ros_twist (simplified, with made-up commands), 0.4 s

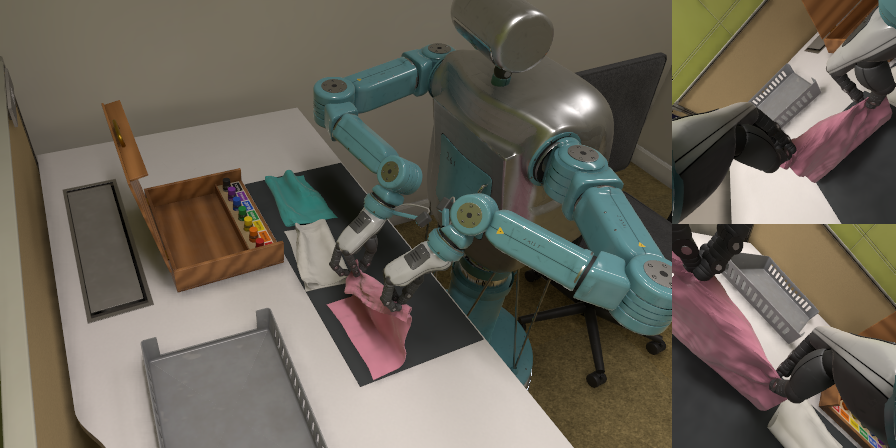R 484 115 114, -4 3 -100, 100 9 -4, 6, tips 15 32 124, 18 46 124, 4 62 124. L 470 262 172, -4 -3 -100, -100 7 3, 0, tips 12 -46 121, 21 -48 124, 4 -54 124. Base. Camera 914 838 955, -35 -67 -65, -91 42 5

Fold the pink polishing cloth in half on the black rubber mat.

right_twist: {linear: {x: 0.019, y: 0.002, z: -0.003}, angular: {x: -0.01, y: -0.04, z: 0.00}}
right_gripper: {position: 0.000}
right_thumb: {thumb_x: 0.000, thumb_y: 0.000, thumb_z: 0.000}
right_index: {index_x: 0.000, index_y: 0.000, index_z: 0.000}
right_middle: {middle_x: 0.000, middle_y: 0.000, middle_z: 0.000}
left_twist: {linear: {x: 0.028, y: 0.001, z: -0.005}, angular: {x: 0.00, y: -0.02, z: 0.00}}
left_gripper: {position: 0.000}
left_thumb: {thumb_x: 0.000, thumb_y: 0.000, thumb_z: 0.000}
left_index: {index_x: 0.000, index_y: 0.000, index_z: 0.000}
left_middle: {middle_x: 0.000, middle_y: 0.000, middle_z: 0.000}
cmd_vel: {linear: {x: 0.000, y: 0.000}, angular: {z: 0.000}}
